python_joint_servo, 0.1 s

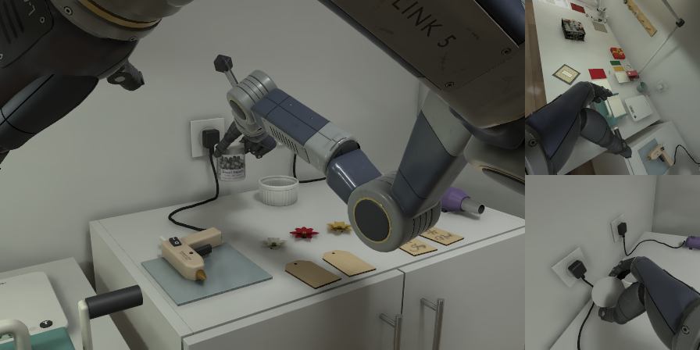R joints 47 39 -12 71 -27 -64 101, 516 -673 141, 65 -33 -68, -46 -89 0, 57, tips 15 10 125, 23 83 126, 6 81 125, -10 43 56, -22 42 51. L joints -84 75 63 131 -46 -91 30, 436 10 334, 33 -79 -52, -81 -52 27, 96, tips 15 12 123, 21 -106 124, 4 -106 125, -13 -107 122, -28 -104 102. Torso joints 581. Camera 207 322 386, 23 -93 -28, -97 -24 -1
right.servo_j([0.827, 0.680, -0.214, 1.244, -0.469, -1.113, 1.767])
right.gripper.move(0.057)
right.move_thumb(0.015, 0.010, 0.125)
right.move_index(0.023, 0.083, 0.126)
right.move_middle(0.006, 0.081, 0.125)
right.move_ring(-0.010, 0.043, 0.056)
right.move_little(-0.022, 0.042, 0.051)
left.servo_j([-1.458, 1.301, 1.108, 2.280, -0.804, -1.590, 0.527])
left.gripper.move(0.096)
left.move_thumb(0.015, 0.012, 0.123)
left.move_index(0.021, -0.106, 0.124)
left.move_middle(0.004, -0.106, 0.125)
left.move_ring(-0.013, -0.107, 0.122)
left.move_little(-0.028, -0.104, 0.102)
torso.move(0.581)

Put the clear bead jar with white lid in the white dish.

right.servo_j([0.886, 0.686, -0.179, 1.226, -0.477, -1.099, 1.742])
right.gripper.move(0.042)
right.move_thumb(0.016, 0.032, 0.122)
right.move_index(0.022, 0.072, 0.125)
right.move_middle(0.006, 0.070, 0.122)
right.move_ring(-0.010, 0.044, 0.056)
right.move_little(-0.021, 0.041, 0.052)
